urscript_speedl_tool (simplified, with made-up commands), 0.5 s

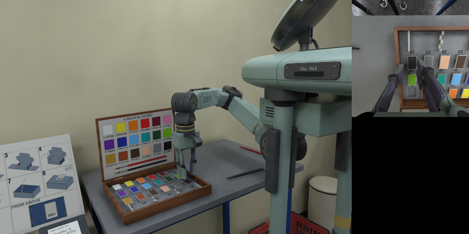R 19 364 808, -1 100 0, -87 -1 -49, 30. Base. Camera 422, -1 20 98, 100 6 0

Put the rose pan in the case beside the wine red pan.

speedl(in_tool([-0.149, -0.141, -0.033, -0.07, 0.05, 0.53]), a=5)
rq_move(191)
set_base([0.000, 0.000, 0.000])
